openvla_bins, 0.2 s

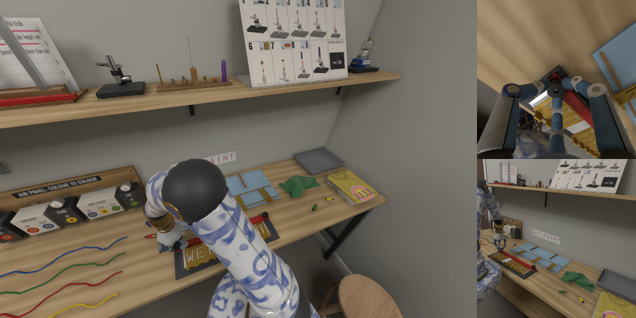R -248 347 657, 1 78 62, 76 -41 51, 22, tips 0 -20 146, 18 8 146, -15 11 146. Base. Camera 1577, 0 -78 -62

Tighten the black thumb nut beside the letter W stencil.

128 128 128 129 182 171 14 128 128 128 128 128 128 128 127 129 128 128 128
